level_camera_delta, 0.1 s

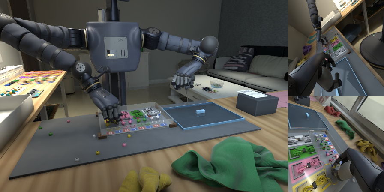R -116 291 607, 11 99 11, 79 -2 -61, 2, tips 15 34 124, 16 58 125, 6 44 66, -10 41 59, -22 41 53. L 171 219 754, 0 100 0, 95 0 31, 11, tips 17 -28 107, 17 -65 108, 7 -44 74, -10 -40 66, -21 -39 59. Base. Camera 324, -1 30 95, 100 2 0

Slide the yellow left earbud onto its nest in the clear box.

R502497498478473509498t501504499i500497499m500500501r500500500l500500501 L500500500500500500499t500500500i500500500m500500500r500500500l500500499 B500500500
